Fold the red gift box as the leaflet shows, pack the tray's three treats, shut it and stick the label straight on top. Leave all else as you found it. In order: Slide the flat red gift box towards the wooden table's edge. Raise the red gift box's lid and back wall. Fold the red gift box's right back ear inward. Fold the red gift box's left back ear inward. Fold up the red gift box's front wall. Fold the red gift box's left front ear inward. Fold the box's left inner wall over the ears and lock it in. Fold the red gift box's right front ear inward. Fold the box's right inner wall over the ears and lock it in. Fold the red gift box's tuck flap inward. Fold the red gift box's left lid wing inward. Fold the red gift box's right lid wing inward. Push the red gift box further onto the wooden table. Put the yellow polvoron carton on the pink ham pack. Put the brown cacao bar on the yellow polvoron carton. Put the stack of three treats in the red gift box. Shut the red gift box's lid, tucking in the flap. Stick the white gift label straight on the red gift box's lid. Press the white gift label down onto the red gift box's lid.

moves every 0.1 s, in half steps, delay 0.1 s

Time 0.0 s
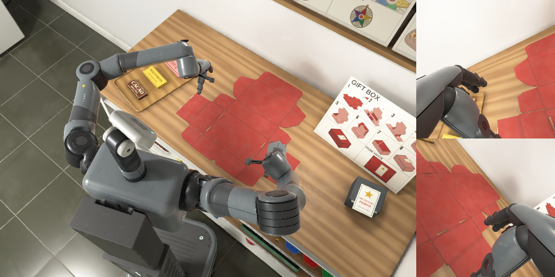C561 R548811399500600501531499595096t517487622i529606624m506607625r482607621e532701314 L485798485500600500468500405096t517513622i529394623m506393625r482393621e387750455

hold
L501500498498500499500
L505502494497500495500
L510506488492498488500
L518508479486496480500
L526508469478494471500e483520499
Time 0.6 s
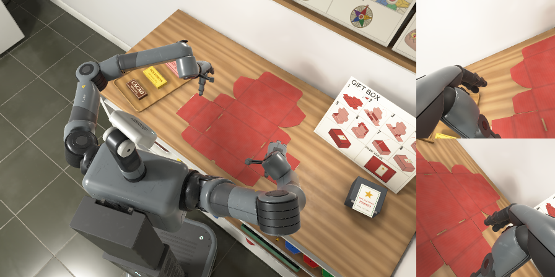C561 R548811399500600501531499595096t517487622i529606624m506607625r482607621e532701314 L487799483506600495469497405096t517513622i529394623m506393625r482393621e387751455

L532506462471492463500e481524497
L536500454465488455500e473532495
L539492451456484447500e470542493
L540478450447480442500e467546490
L538462449438476437500e466548487
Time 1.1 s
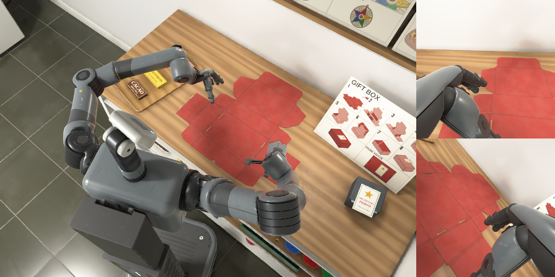C561 R548811399500600501531499595096t517487622i529606624m506607625r482607621e532701314 L498798470547582467475477406096t517513622i529394623m506393625r482393621e381759454

L535444446425472431500e463556482
L531426442407468427500e463566476
L520408449389466424500e466574469
L501396474374462423500e467578462
L476396513363460423500e465580455
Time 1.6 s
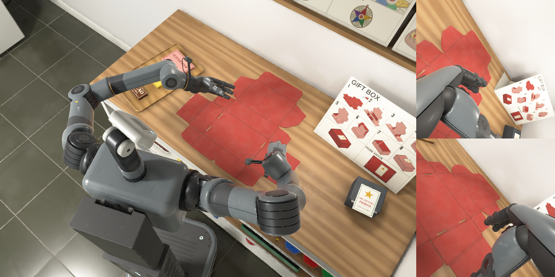C561 R548811399500600501531499595096t517487622i529606624m506607625r482607621e532700314 L507772456590482460463421451096t517513622i529394623m506393625r482393621e370779447

L456410546353462426500e470580449
L457434558345470429500e489576451
L480462549340482435500e519572459
L506494536336494440500
L520522530333500443500
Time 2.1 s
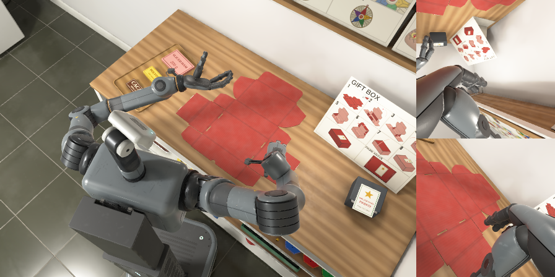C561 R547811399500600501531499595096t517487622i529606624m506607625r482607621e532701314 L499755471563439548423449538096t517513622i529394623m506393625r482393621e368794437

L506544536339496445500e546560458
L463544563361476451500e531560448
L412542585392456461500
L382548586410448471500
L371562575415448473500
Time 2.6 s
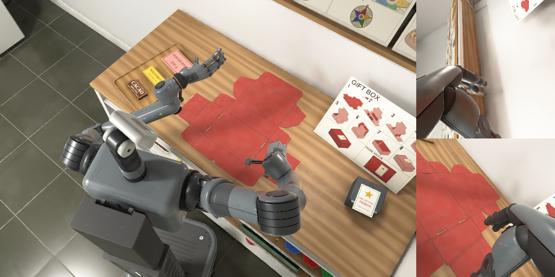C561 R548811399500600501531499595096t517487622i529606624m506607625r482607621e532700314 L488769489532516594413545522096t517513622i529394623m506393625r482393621e377809426

L372576552420448477500
L376584529425452481500
L383586508427454481500
L390584491432458484500
L397580479437462488500
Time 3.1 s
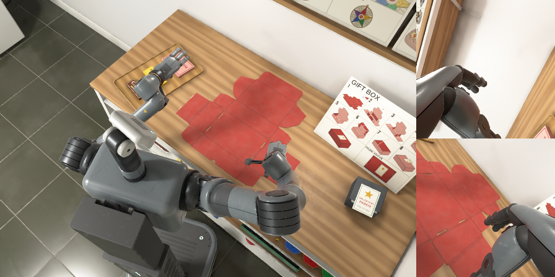C561 R548811399500600501531499595096t517487622i529606624m506607625r482607621e532701314 L453792498504575566432550447096t517513622i529394623m506393625r482393621e375817412

L408574469441464489500
L419564460447468492500
L430556456453472494500
L440546457460476495500
L450536460466480497500
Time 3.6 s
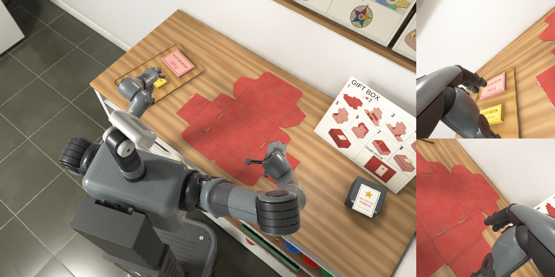C561 R548811399500600501531499595096t517487622i529606624m506607625r482607621e532701314 L430812486499598522457519412096t517513622i529394623m506393625r482393621e375822400

L459528465473484498500
L469522471479488498500
L478514479484492500500e495502493
L489508488492496501500
L495502496
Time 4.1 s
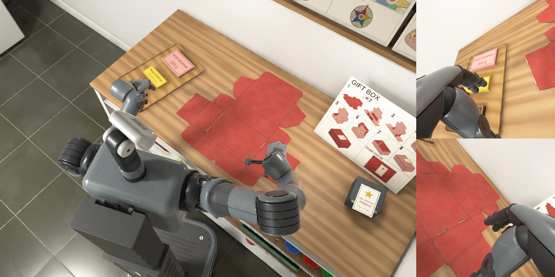C561 R548811399500600501531499595096t517487622i529606624m506607625r482607621e532701314 L421818478500600501468501405096t517513622i529394623m506393625r482393621e375824395

hold
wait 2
R499500502
R496500507501498498500
R493502515504494498500
R489504522504490498500
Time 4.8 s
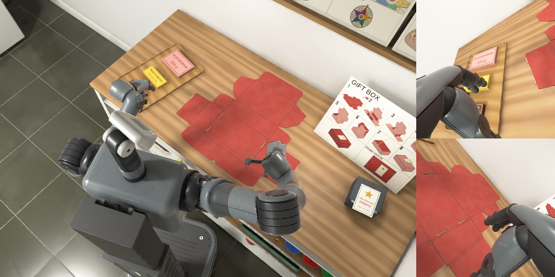C561 R547811399500600501531499595096t517487622i529606624m506607625r482607621e533701314 L421818477500600501468501405096t517513622i529394623m506393625r482393621e375824395

R485506530507488498500
R482506537510486495500
R475506545512484495500
R470504551514482496500e545538512
R467502558515482494500e548546512
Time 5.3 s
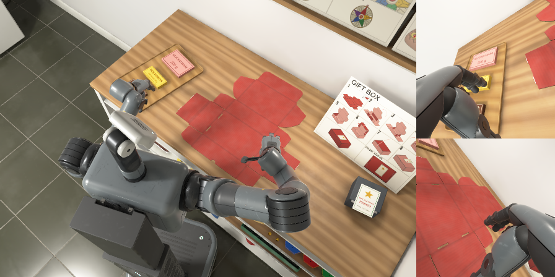C561 R543813409503600509519491598096t517487622i529606623m506607625r482607621e540706317 L421818477500600501468501405096t517513622i529394623m506393625r482393621e375824395

R463500563519482493500
R459498564522482492500
R456494570522484492500
R455490572522488492500
R456482570525490492500
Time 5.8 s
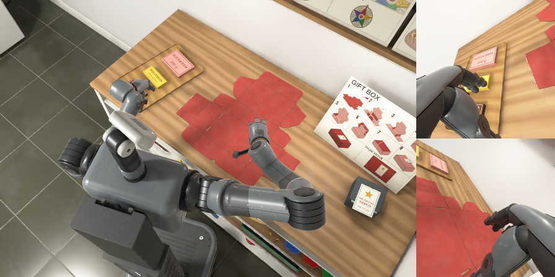C561 R532812427506596527501473596096t517487622i529606623m506607625r482607621e554720323 L421818477500600501468501405096t517513622i529394623m506393625r482393621e375824395

R458476569528492492500
R459472567528496492500
R463470563524502494500e527602530
R472468558521506494500e518604528
R480468551518510494500e508610528
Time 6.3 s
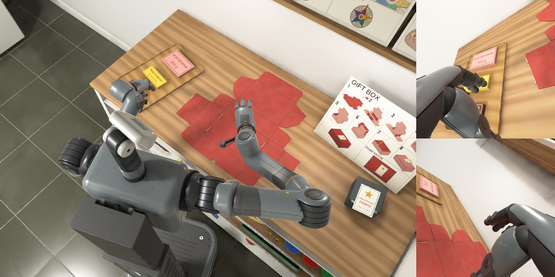C561 R521805446511587548494452587096t517487622i529606623m506607625r482607621e564745330 L421818477500600501468501405096t517513622i529394623m506393625r482393621e375824395

R488468545517514496500e498612527
R497472537513518498500e489610525
R505476528506520500500e478610523
R512482520500520500500e469608521
R518490513496520502500e459604520
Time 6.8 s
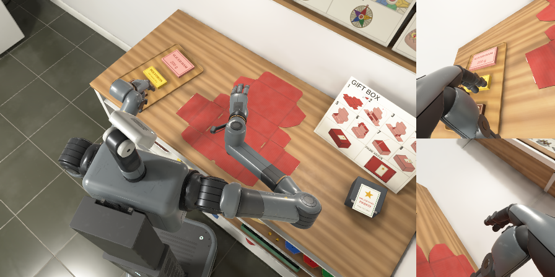C561 R520797458521580556504442581096t517487622i529606623m506607625r482607621e562774338 L421818477500600501468501405096t517513622i529394623m506393625r482393621e375824395

R520500507492520504500e452598520
R523508498486520507500e445590519
R522516492482518509500e439584516
R519524487479516509500e436576517
R515530482478512510500e433568514
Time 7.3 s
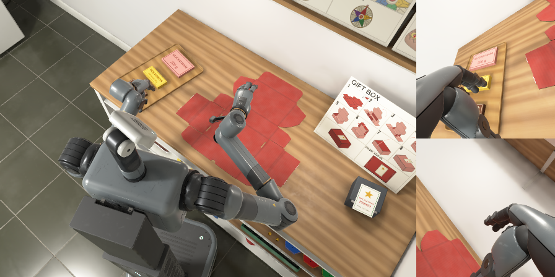C561 R526798458525587543522452585096t517487622i529606623m506607625r482607621e549800342 L421818477500600501468501405096t517513622i529394623m506393625r482393621e375824395

R511534478477510512500e432560513
R508534475477506512500e434550513
R504536474476504513500e436544511
R501536474477502515500e438536511
R495534475480498514500e443530509
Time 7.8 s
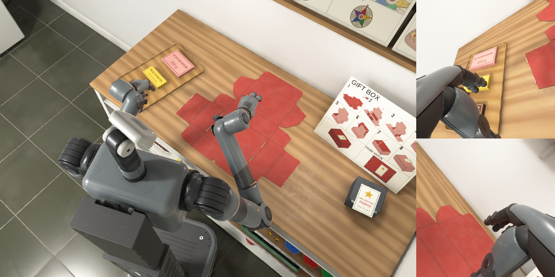C561 R529807451517596521534475591096t517487622i529606623m506607625r482607621e530816346 L421818477500600501468501405096t517513622i529394623m506393625r482393621e375824395

R494532476481498513500e448524509
R492528478483498511500e455518509
R493522481487496510500e462514507
R492518485489496509500e468512504
R492514488492498506500e476508503 L500500500
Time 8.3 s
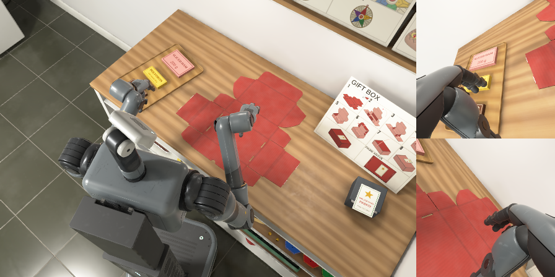C561 R526816445504600505533494594096t517487622i529606623m506607625r482607621e517822348 L421818477500600501468501405096t517513622i529394623m506393625r482393621e375824395

R495510490493498505500e485504503
R498506496e490502502
hold
hold
hold
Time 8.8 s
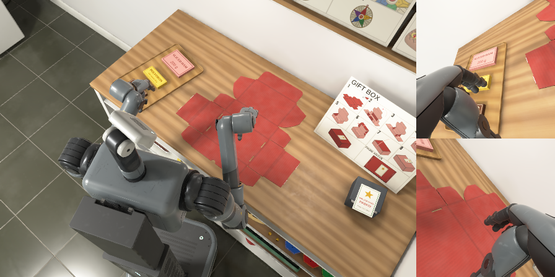C561 R525818443500600500532500595096t517487622i529606623m506607625r482607621e512824348 L421818477500600501468501405096t517513622i529394623m506393625r482393621e374824395

B497500495
B491500481
R501498496 B483501463
L502496494500500500500 B476501447
R502498491 B472502439
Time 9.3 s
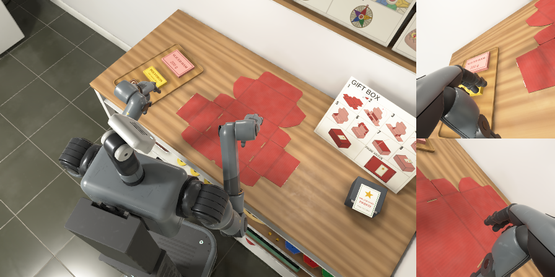C561 R531819431500600499539500592096t517487622i529606623m506607625r482607621e511824340 L429819474500600500461500408096t517513622i529394623m506393625r482393621e376824394

L501498496 B470502436
B472502441
B477501453
B483501467
L499502504 B491500484
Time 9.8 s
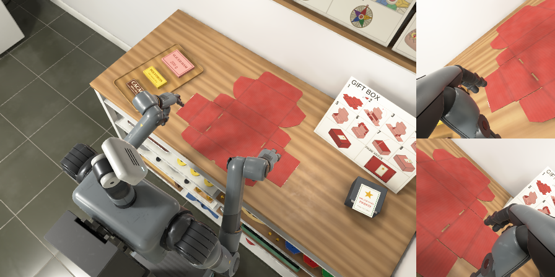C561 R541818394500600500558500582096t517487622i529606623m506607625r482607621e502824309 L451818457500600500442500418096t517513622i529394623m506393625r482393621e383824392

R500500506 L499502504
hold
R499502504
hold
hold
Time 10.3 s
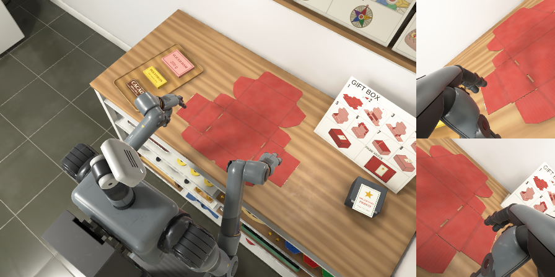C561 R541818392500600500559500581096t517487622i529606623m506607625r482607621e500824306 L452819457500600500441500419096t517513622i529394623m506393625r482393621e383824392

hold
hold
R531506531495502503500t500501500i500499500m500499500r500499500 L524506533495502503500t500499500i500501500m500501500r500501500
R563512561491504508500t500504501i500496501m500495500r500495500 L551510564492504506500t500496501i500504501m500505500r500505500
R579516574488504511500i500495501 L562512579491504508500i500505501
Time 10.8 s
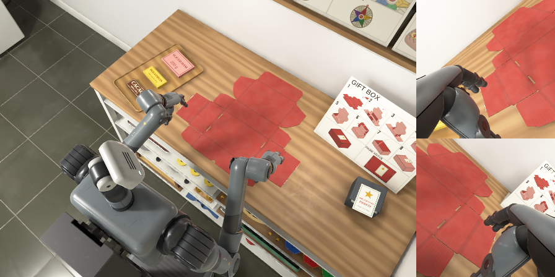C561 R545819396498600497560503580096t517488622i529605624m506606625r482606621e503823309 L455819461499600498440497420096t517512622i529395624m506394625r482394621e385823395

R579518574487504510500t500505501i500495501m500495500r500495500 L562514579491504508500t500495501i499505501m500505500r500505500
R572518569488506508500t500506502m500500501r500497500 L559512573492504506500t500494502m500500501r500503500
R568524565491506508500t500510502i500495501m500499500 L556512571492502506500t500490502i500505501m500501500
R562542560493504505500t500501500i500499500m500498500 L554518572492502506500t500499500i500501500m500502500r500501500
R553564552495502503500 L554528572493504505500
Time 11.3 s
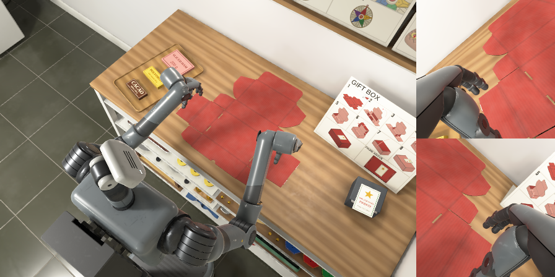C561 R565825415488598486562518576085t517498625i528597625m506602625r483600621e517813330 L472823481490599488439485423085t517502625i528403625m506399625r483400621e402813413

R536584535 L548544564493504505500
R517588517500500500500m500499500 L538558551495502503500m500501500
R503556505 L525574532
R497518500 L513580516
L503554505
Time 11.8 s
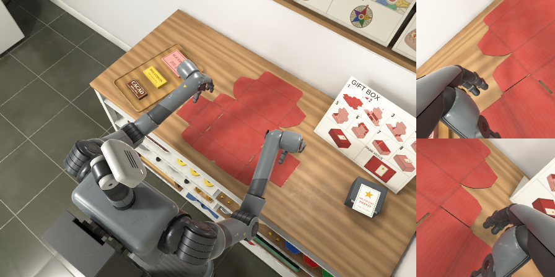C561 R572843422486598483562522575088t517495624i528598625m506599625r483600621e519809336 L482838495486597483438478425088t517505624i528401625m506401625r483400621e413803423

L500520500
hold
hold
L500502500
R500504500 L498506499
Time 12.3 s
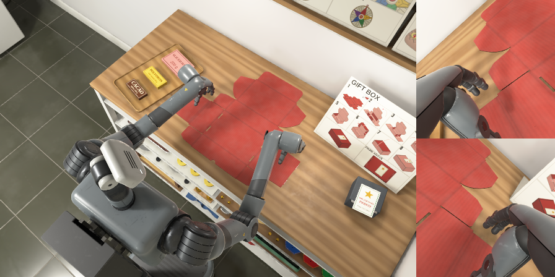C561 R571843422487598484562521575088t517495624i528598625m506599625r483600621e519810335 L483843495487598484438479425088t517505624i528401625m506401625r483400621e413804422

R500508500 L498508499
R498512499 L498510499
R498512499 L498510499
R498510499 L498510499
R498508499 L498510499
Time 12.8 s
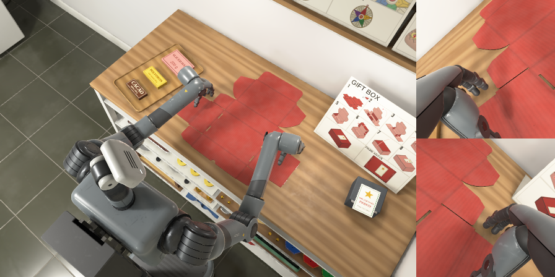C561 R571845422487598484562521575088t517495624i528598625m506599625r483600621e518810335 L482845495487598484438479425088t517505624i528401625m506401625r483400621e412805421

R500510500 L500510500
R500510500 L500510500
R500510500 L500510500
R500500500 L500500500
hold
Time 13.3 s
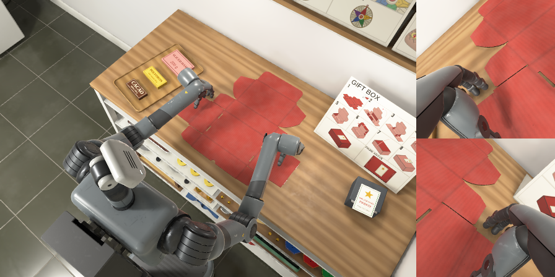C561 R571847422487598484562520576088t517495624i528598625m506599624r483600621e518810335 L482848495487598484438479425088t517505624i528401625m506401625r483400621e412805421

R500500500
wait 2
Rm500501500
hold
L500496500
L498492499
hold
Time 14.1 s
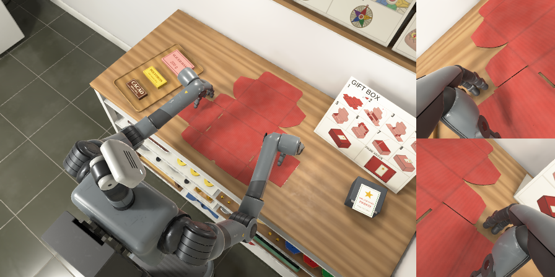C561 R571847422487598484562521576088t517495624i528598625m506599625r483600621e518810335 L482847495487598484438479425088t517505624i528401625m506401625r483400621e412805421

L500498500502498501500
L500502500
L500508500500500500500
L500510500
L500510500
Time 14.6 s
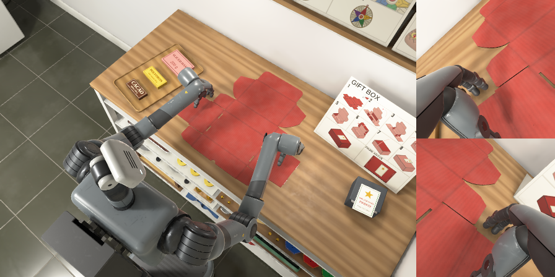C561 R571847422487598484562521576088t517495624i528598625m506599625r483600621e518810335 L482847495487598484438479424088t517505624i528401625m506401625r483400621e412805420

L500510500
L500512500
L500500500
hold
L500500500
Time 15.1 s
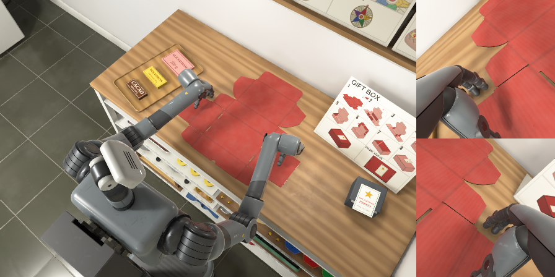C561 R571847421487598484562521576088t517495624i528598625m506600625r483600621e518810335 L482848495487598485438480424088t517505624i528401625m506401625r483400621e412806420

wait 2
R500500500
hold
R493502499 L501502493
R484502500 L502504486
R487502500 L500504487498502499500
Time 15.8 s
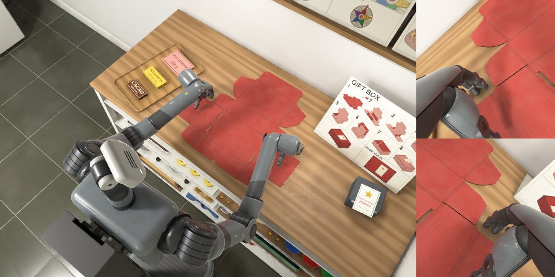C561 R570847421487598484562521575088t517495624i528598625m506600625r483600621e518811335 L482848494487598484438480424088t517505624i528401625m506401625r483400621e412806420

R496502499m500499500 L500504494
R494502498 L498504493499500502500
R487502494 L497502485
R477502478 L486502470
R471502460 L472504458
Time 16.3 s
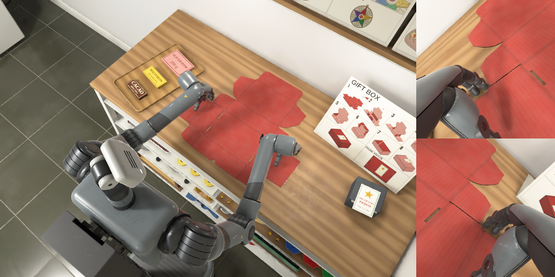C561 R567847420487598484562521576088t517495624i528599625m506600624r483600621e516812333 L482848491487598484438480424088t517505624i528401625m506400624r483400621e411808418

R466502450 L468504452
R466502450m500499500 L467504449m500501500
R467502449 L467504449
R469502450 L466504450
R468502452 L466504450
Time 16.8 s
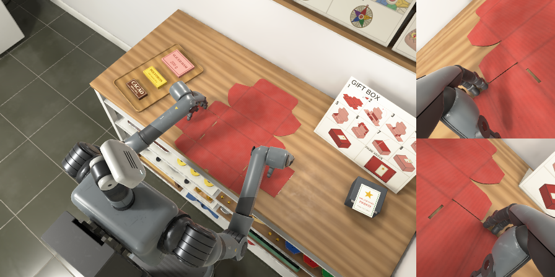C561 R558847407487598484562520576088t517495624i528599625m506599624r483600621e510819321 L474848478488598485438480424089t517505624i528401625m506400624r483400621e402816409

R466502450 L466504450
R466502450 L467504449
R469502450 L466504448m500502501
R469502450m500501500 L467504449
R466502450 L466504450i500501500
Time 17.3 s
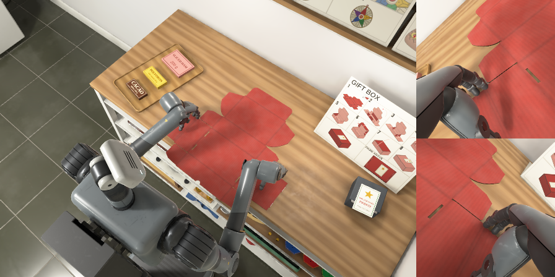C561 R550847393487598485562520576088t517495624i528599625m506599624r483600621e502823309 L465848464488598485438480424088t517505624i528401625m506401624r483400621e392822398

R466502450 L466506450497502503500
R469502453i500498500 L468506452
R480502468 L477506465
R492502488 Lm500500501
Ri500499501m500499501
